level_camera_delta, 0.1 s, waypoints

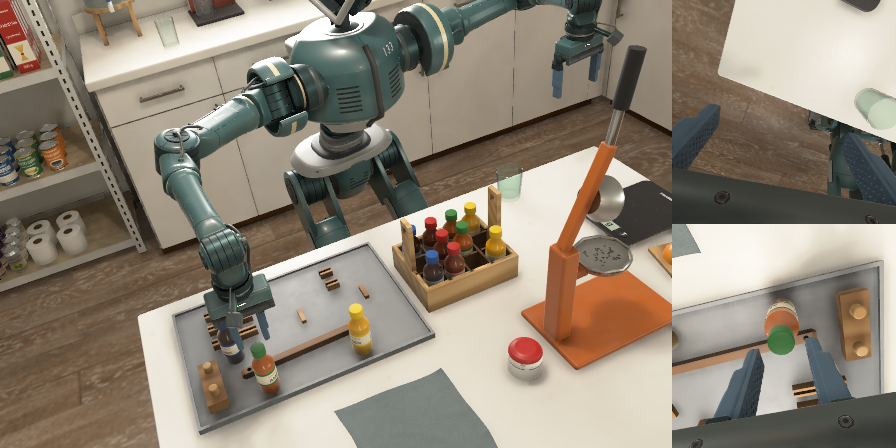R -282 816 756, 0 100 0, -93 0 -36, 39. L 479 721 1380, 0 100 0, -86 0 -51, 110. Base. Camera 1720, -9 61 79, 99 15 0

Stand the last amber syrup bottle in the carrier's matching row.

R502512500500500499500 L500500500 B500500500
